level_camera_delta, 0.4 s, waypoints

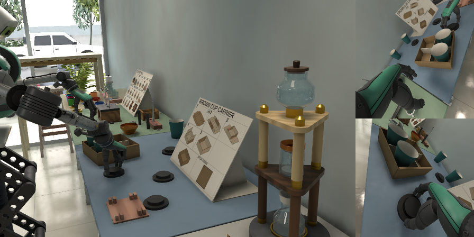R -280 531 1296, -1 100 0, 33 1 94, 69, tips 15 4 124, 24 89 125, 6 89 125, -10 40 66, -22 39 59. L -484 406 1692, -1 100 -1, -98 0 22, 62, tips 15 -8 125, 24 -85 125, 7 -85 125, -10 -40 66, -22 -39 59. Base. Camera 557, -1 25 97, 100 4 0

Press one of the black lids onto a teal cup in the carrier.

R500497500500499500494t500506500i500494500m500495500r500500500l500500500 L500500500500500500499t500500500i500499500m500500500r500499499l500500500 B500500500
